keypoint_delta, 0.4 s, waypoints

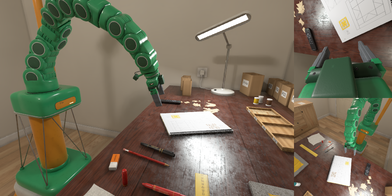R 63 232 724, 32 93 21, -20 28 -94, 94. Camera 1103, 0 30 95, 100 1 0

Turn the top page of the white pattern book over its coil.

R549535525447511510584470516
